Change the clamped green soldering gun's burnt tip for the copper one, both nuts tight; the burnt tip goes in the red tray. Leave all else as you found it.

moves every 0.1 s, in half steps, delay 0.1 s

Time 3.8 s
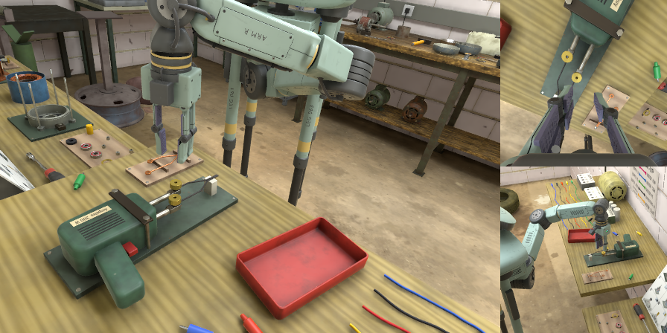C532 R478581384500600501405500531034e557548417

R505526484498520500500
R502516494
hold
R500500500500500500500
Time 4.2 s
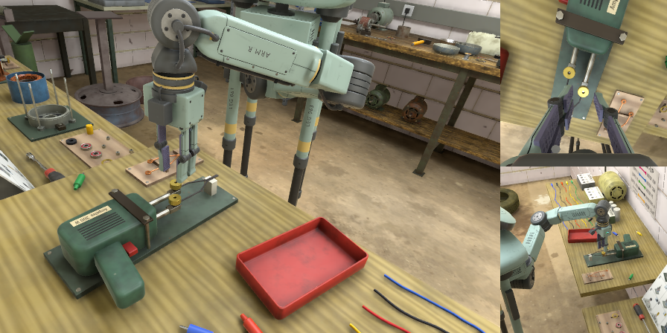C532 R479586381500600500410500543034e558551417

hold
R500502500500508500494
R500516502500542500500e504500502
R500530502500576500500e508504501
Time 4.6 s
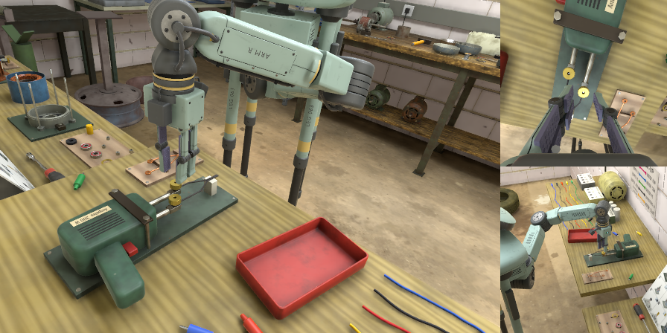C532 R479587381500600500416500554028e558551417

R502534502500584500500e508516497
R500528500500572500500
R500516500500540500500
R500504500500514500500
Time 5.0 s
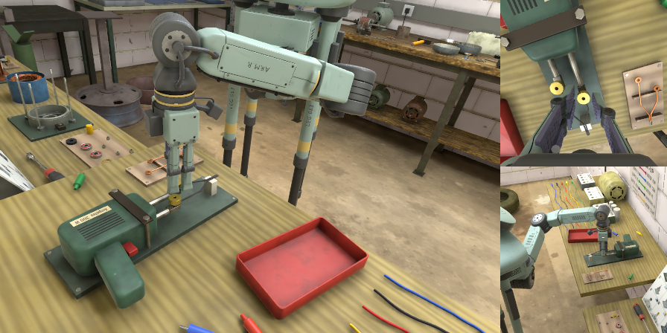C532 R479593381500600500453500588028e559555416

hold
hold
R500500500500498500484
hold
